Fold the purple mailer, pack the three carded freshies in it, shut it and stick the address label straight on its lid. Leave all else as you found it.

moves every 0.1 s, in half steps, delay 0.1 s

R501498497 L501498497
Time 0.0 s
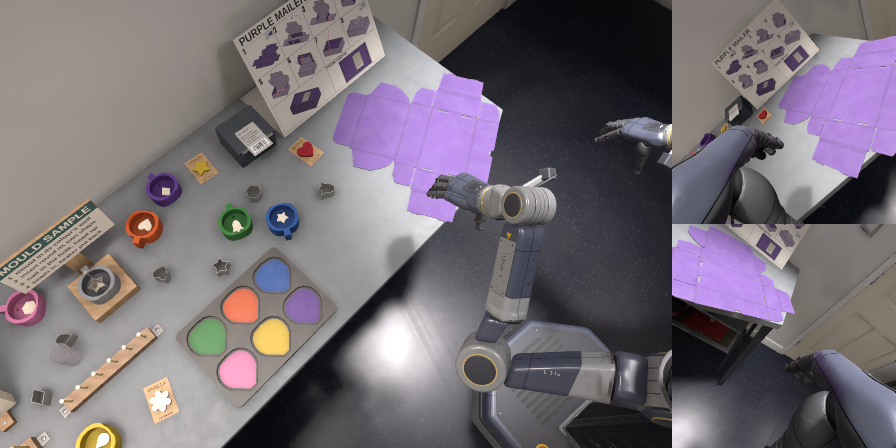C566 R676761414500600499439500579096t515488623i521606624m504606625r487607622l472604602e753758383 L570741368500600500561500421096t515512623i521394624m504394625r487393622l472396602e572736285

R501492497 L501494497
R502480499e498480501 L502480499e499482503
R502464499e500464500 L502464499e501464502
R502456499e500458500 L501456497e500456500
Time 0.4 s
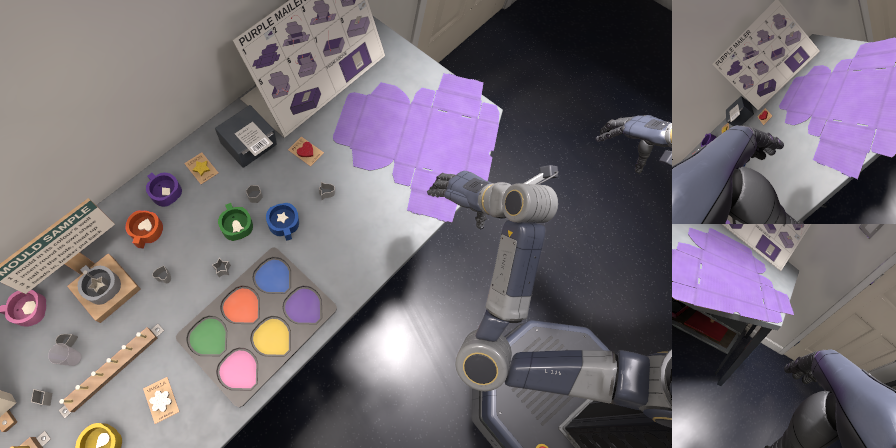C566 R676755414500600499439500579096t515488623i521606624m504606625r487607622l472604602e753754383 L570736368500600500561500421096t515512623i521394624m504394625r487393622l472396602e572732286

R501460497e499462498 L501460497e500462500
R501472497e501472497 L501472497e502472499
hold
hold
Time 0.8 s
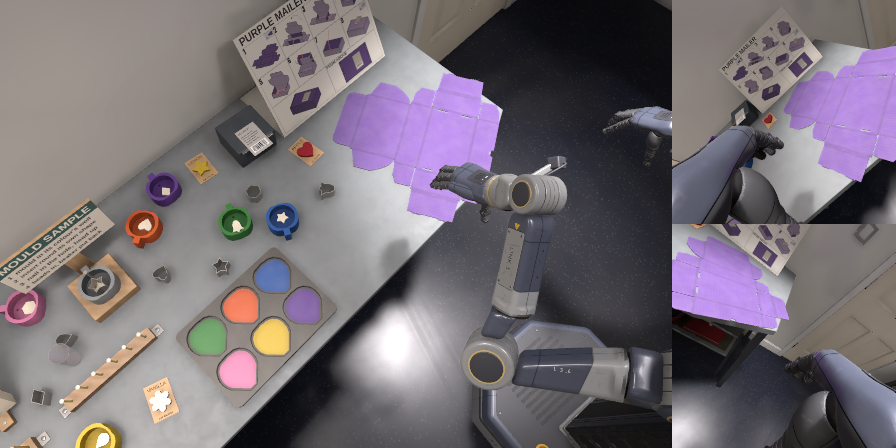C566 R676750414500600499439500579096t515488623i521606624m504606625r487607622l472604602e753748383 L570731368500600500561500421096t515512623i521394624m504394625r487393622l472396602e572726285

hold
hold
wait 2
L502498499i499500500m500510500r500504501
Li497500500m500534493r500524499l501512505
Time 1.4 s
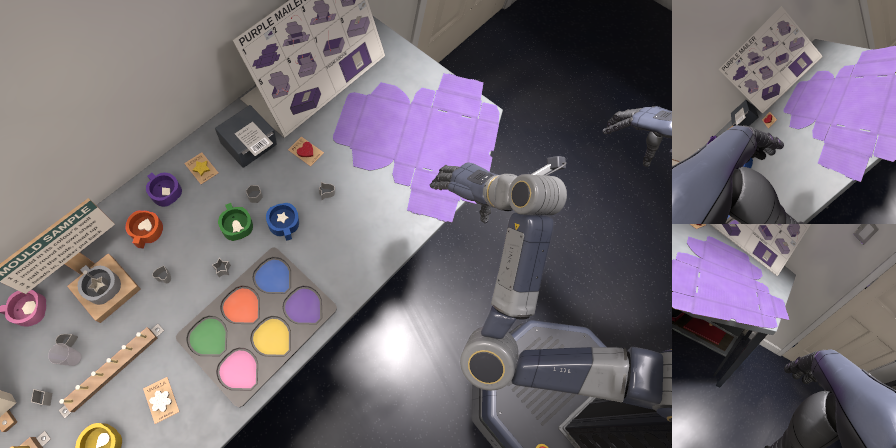C566 R676751414500600499439500579096t515488623i521606624m504606625r487607622l472604602e753748383 L570731368500600500561500421096t515512623i521394624m504394625r487393622l472396602e572726285

Li495500500m501555471r501558481l504543504
Li495500500m502549457r502560455l507563481
Lm502527461r503539449l506550456
Lm501508479l503523457
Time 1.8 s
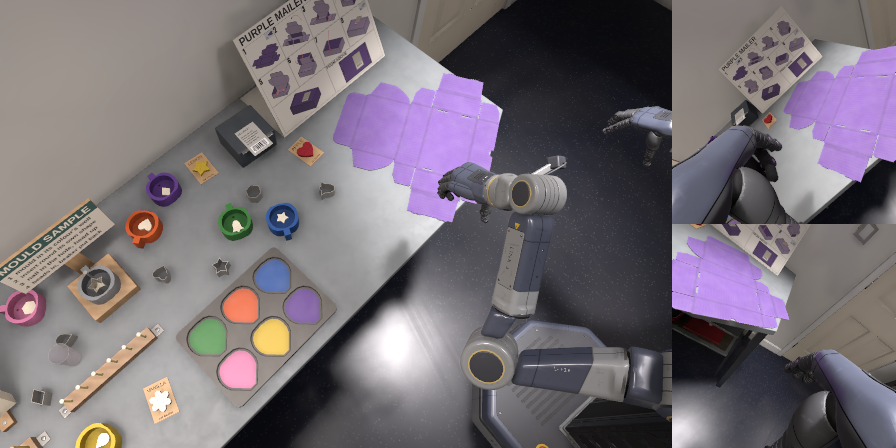C566 R676751414500600499439500579096t515488623i521606624m504606625r487607622l472604602e753748383 L570731368500600500561500421072t515512623i515395624m506455585r489460582l478459586e572726286

Lm500502493r501501488l500502475
Lm500501495r500501497l500500494
Lr500499496l500499496
Lr500499497
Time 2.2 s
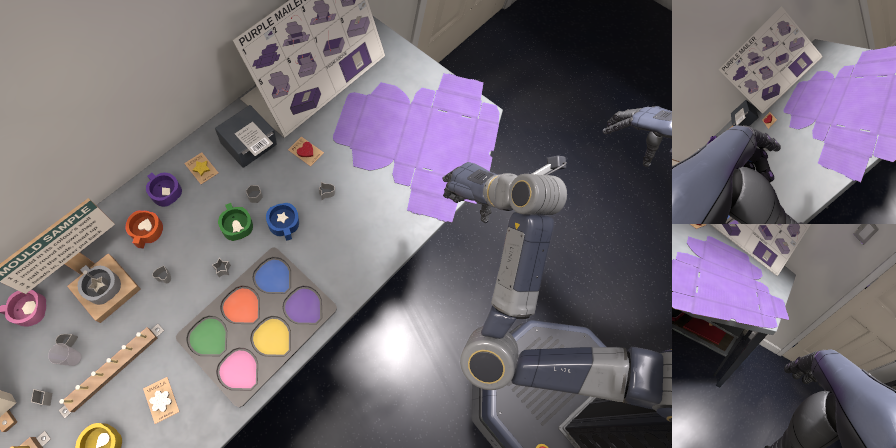C566 R676751414500600499439500579096t515488623i521606624m504606625r487607622l472604602e753748383 L570731368500600500561500421072t515512623i515395624m506456576r490461569l478462562e572726286

Rm500499500 Ll501500498
Ri498500500m500485500r500492501l500499501 Ll501500500
Ri496500500m500453485r500462496l502480507
Ri495500500m501445465r502437471l505448498
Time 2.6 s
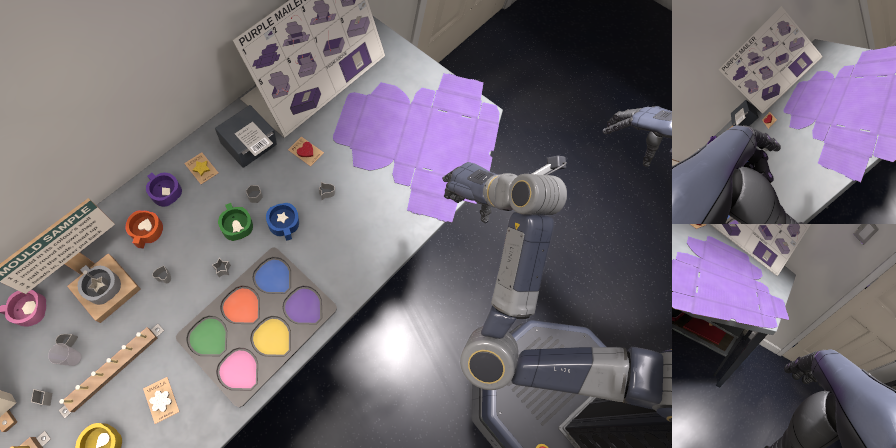C566 R676751414500600499439500579096t515488623i520606624m504597625r487602622l472603603e753748383 L570731368500600500561500421072t515512623i515395624m506457575r490460566l479461560e572726286

Rm502458453r502446450l507437471
Ri498500500m502482464r502473451l505458452
Rr501495472
Rm501498494l500500482
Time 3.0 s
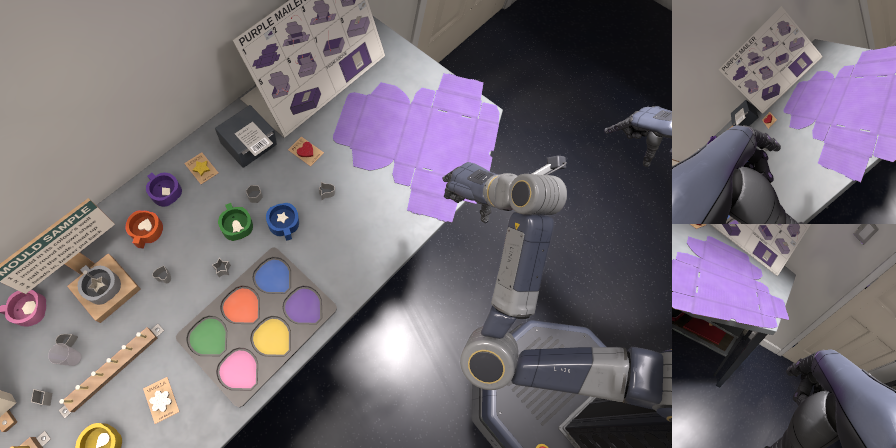C566 R676751414500600499439500579072t515488623i516604624m506545578r489540572l479537570e753748383 L570731368500600500561500421072t515512623i515395624m506457575r490460566l479461560e572726286

hold
Rr500500499l501500498
hold
R496500498500498500500t500506502i500494502 L502502496t500494502i500510502
R484504498502494499500t500512501i500489501 L506510494t500488502
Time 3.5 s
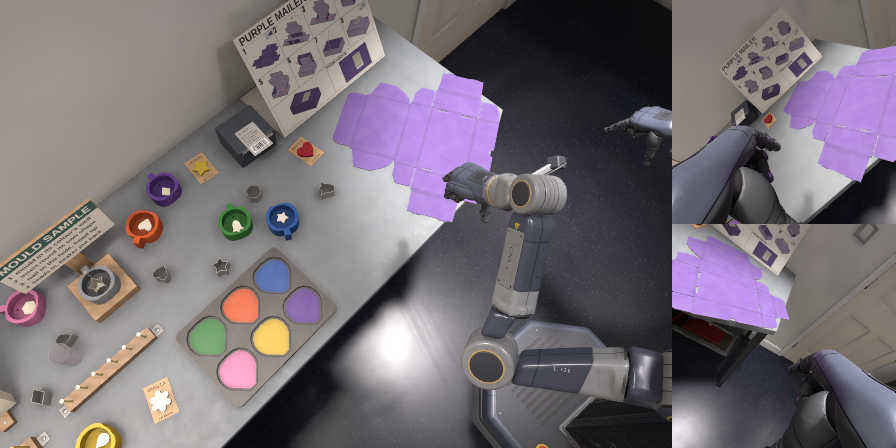C566 R676751414500600499439500579071t515488623i516605624m506543574r490540567l479539560e752748383 L570731368500600500561500421071t515512623i515395624m506457575r490460566l479461560e572726285

R467508501501488497500t500511501i500488501 L511524488497498499500t500489501i500509501
R443514502499480496500t500504501i500497501r500500499 L517542479494498499500t500496500i500505500
R422520502500472493500t500517501i500485502m500500498r500501498l500501498 L523556473492496498500t500498499i500504500
R411524499502468492500t500502500i500498500m499500500r500501500l500501500 L528568470490496499500t500499500
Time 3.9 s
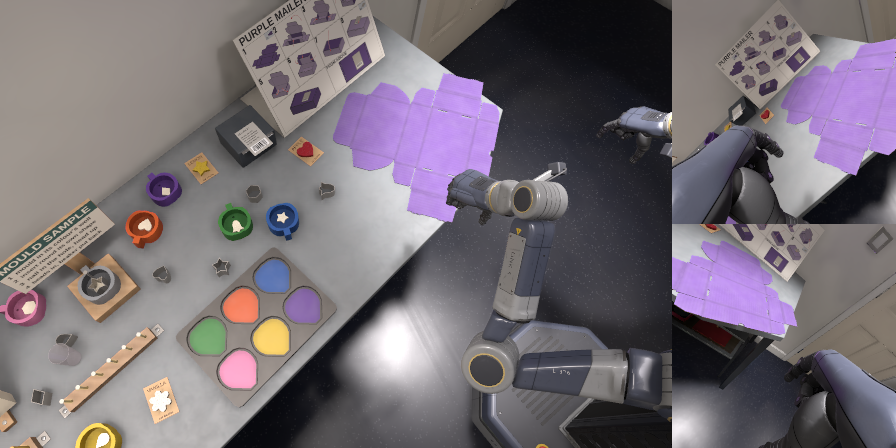C566 R666753415503600499430502571056t515498625i515596626m506543574r490540566l479539560e745745389 L573738365501600497562497422055t515501625i515407625m506457575r490460566l479461560e574732283

R406524500502466492500t500515500i500484500m500500499r500500499l500500499 L529574468490496499500t500485501i500515501m500500498r500500498l500500498e518540473
R405524501500466493500t502527497i502473496m500500497r500500497l500500497 L532576465490496499500t500497500i500502500m500500499r500500499l500500499e519538471
R405524501501466494500t502541492i503459491r500500497l501500497 L530572466490496499500t500486500i500512500m500500498r500500498l500500498
R405526501501464494500t499487499i499515499m500500502r500500502l500500501e431470529 L528566470492496498500t500505499i500492499m500500501r500500501l500500501
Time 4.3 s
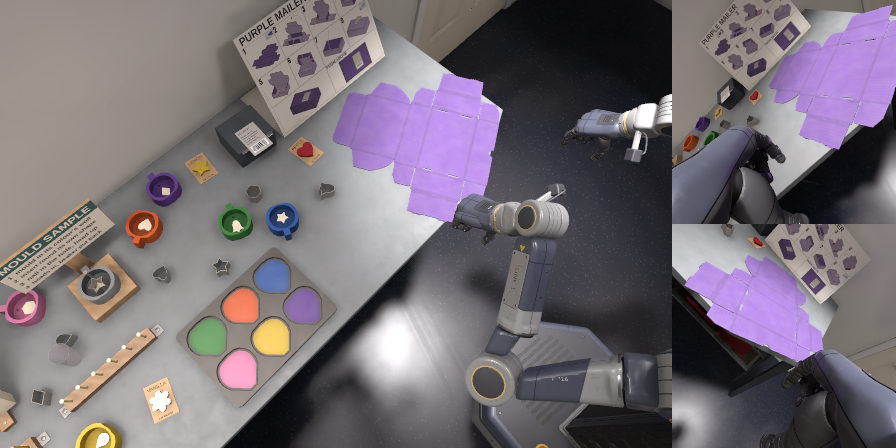C566 R646759415510600501414508551018t516523625i516569626m506543572r490540564l479539557e731740397 L579755358502599489565491424043t515493625i515415626m506457573r490460565l479461559e579741276

R407524502501466494500m500500502r500500502l500500502 L524554475492498498500
R413522503501468494500m500500502r500500502 L517536482
R426518501501472494500t500487499i500511499m500500501r500500501l500500501 L511520491497498499500t500504500
R450512500501482497500
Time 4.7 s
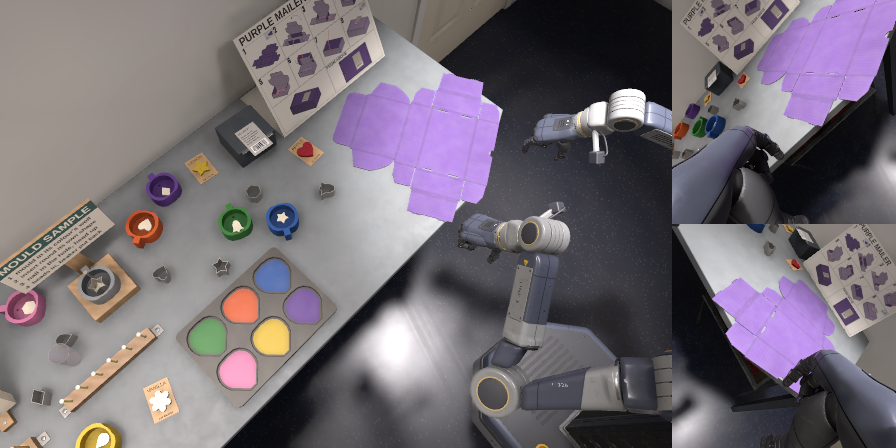C566 R626764416515599504405513527047t514504625i515590626m506543573r490540565l478539559e715733400 L584765353503599485566487426049t515497624i515409625m506457574r490460566l479461560e583746273

R472506502500490500500
R491502501 L502498499
hold
R503498498
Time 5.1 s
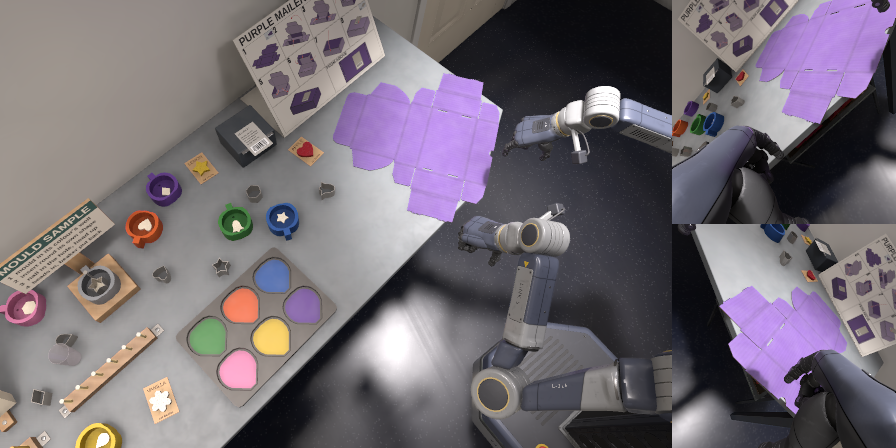C566 R620766416515599505403514521050t515502624i515591626m506543574r490540566l478539560e712732400 L584766353503599484566486427051t515498625i515408625m506457574r490460566l479461560e583746273

hold
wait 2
L501498497
R503498498 L502498496
hold
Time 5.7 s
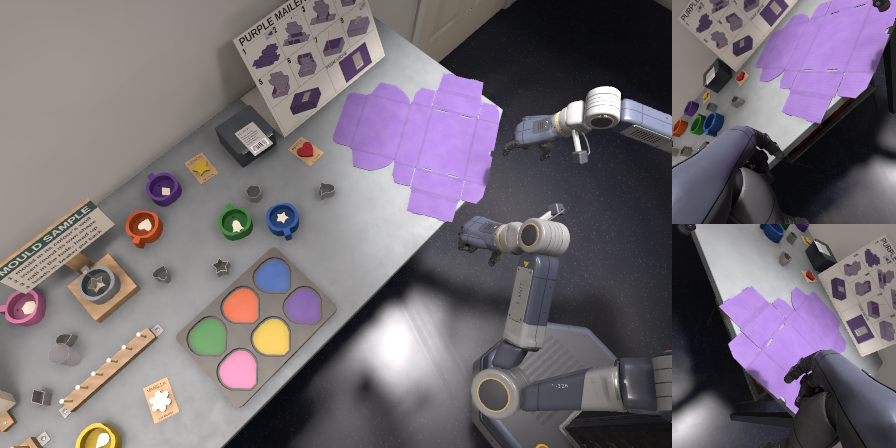C566 R620766416515599505403514521050t515502624i515591626m506543574r490540566l478539560e712733400 L584766353503599484566486427051t515498625i515408625m506457574r490460566l479461560e583746273

hold
hold
B501499501
B506496503
B514492506
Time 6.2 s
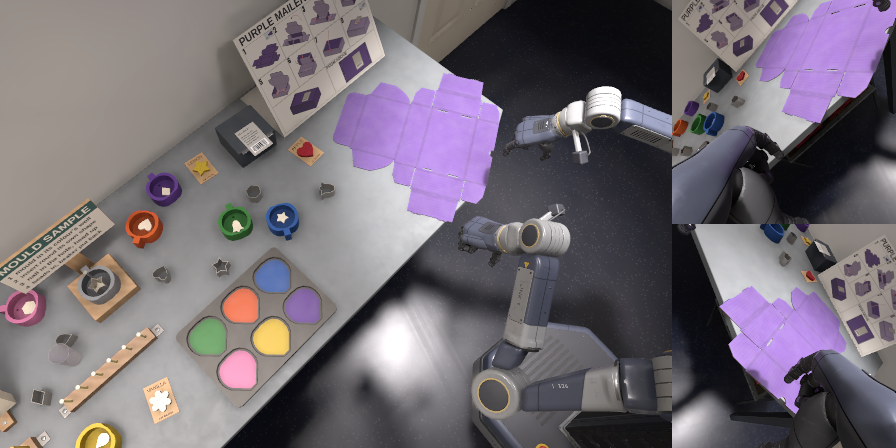C566 R620765416515599506403514521050t515502624i515591626m506543574r490540566l478539560e712733402 L584766353503599485567487427051t515498625i515408625m506457574r490460566l479461560e583746274

B523487509
B530482513
B537478516
B543475519
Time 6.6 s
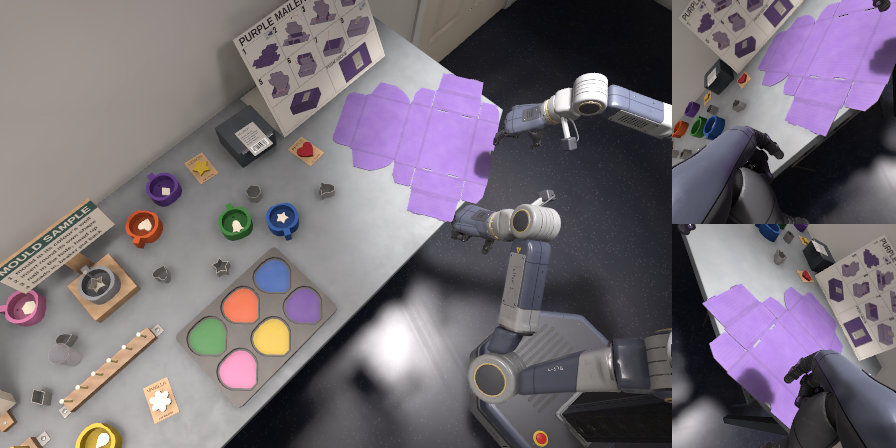C566 R613766428515599506402514517050t515502624i515591626m506543574r490540566l478539560e705733417 L579766364504599485569486429051t515498625i515408625m506457574r490460566l479461560e581746284

B548473521
B551471522
B554469523
B556468524
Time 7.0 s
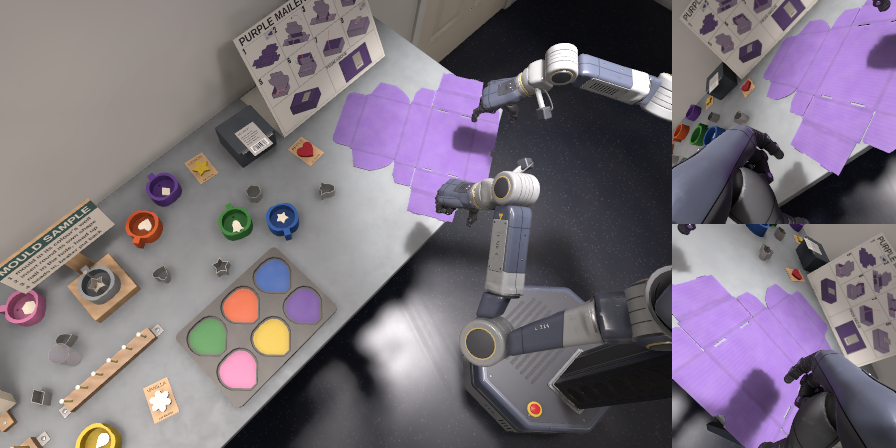C566 R598766451514599507401514509050t515502624i515591626m506543574r490540566l478539560e692733443 L569766384505599485575486435051t515498625i515408625m506457574r490460566l479461560e578746302

B556468524
B554469523
B551470523
B548472521
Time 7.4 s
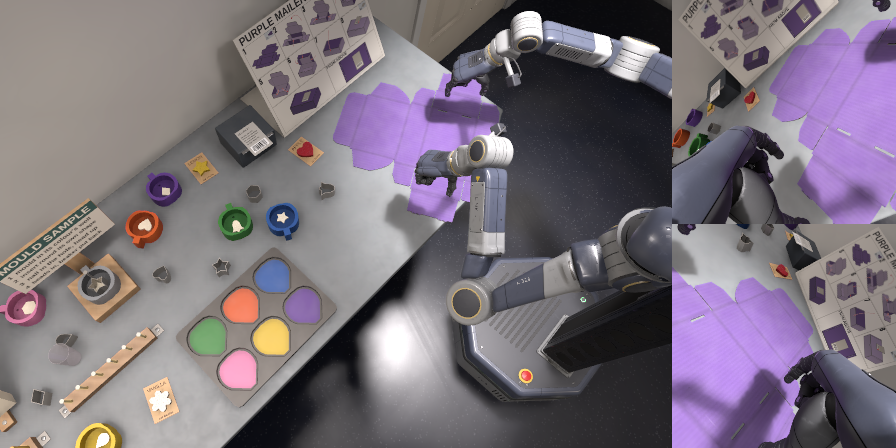C566 R584766469514599508401514503050t515502624i515591626m506543574r490540566l478539560e677733470 L559766400506599485579486440051t515498625i515408625m506457574r490460566l479461560e573746321

B544475519
B538478516
B530482514
B523486510
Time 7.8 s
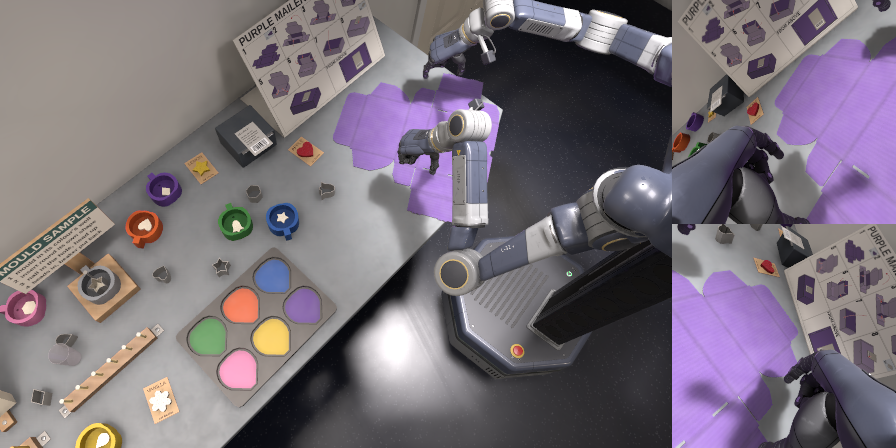C566 R571766483514599508401514498050t515502624i515591626m506543574r490540566l478539560e665733488 L550766413507599485582486444051t515498625i515408625m506457574r490460566l479461560e568746334

B515491507
B507496503
hold
hold
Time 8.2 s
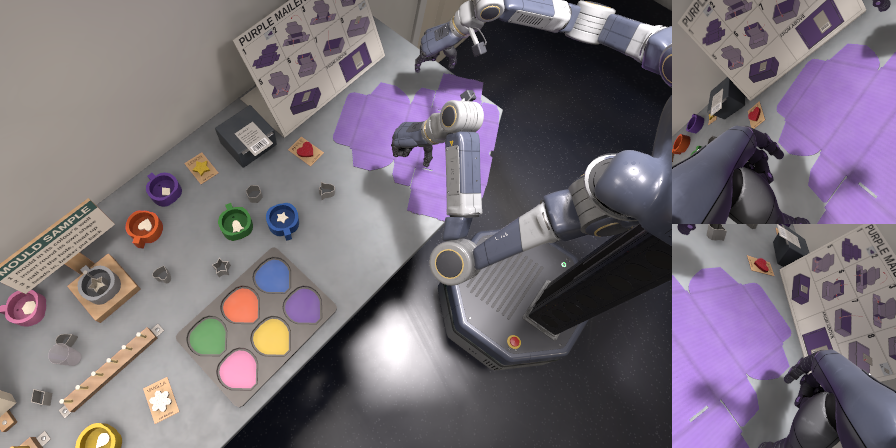C566 R569766485513599509401514497050t515502624i515591626m506543574r490540566l478539560e662733493 L549766415507599485582486445051t515498625i515408625m506457574r490460566l479461560e567746337

hold
hold
L499500503
hold
